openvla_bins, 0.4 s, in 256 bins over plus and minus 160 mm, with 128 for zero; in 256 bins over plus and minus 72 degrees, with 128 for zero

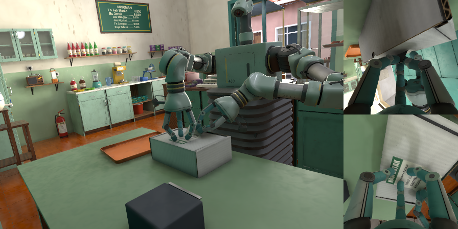R 31 71 800, 11 97 22, 87 -20 45, 31, tips 0 -24 147, 21 12 146, -20 12 146. L 100 48 821, -79 61 10, 19 39 -90, 0, tips 0 8 146, 10 -5 145, -3 -3 146. Base. Camera 350, -11 -97 -22

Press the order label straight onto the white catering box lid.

128 128 128 128 128 128 58 128 128 128 128 128 128 128 129 129 128 128 128 128 128 128 0 128 129 128 128 128 128 128 128 128 128 128 128
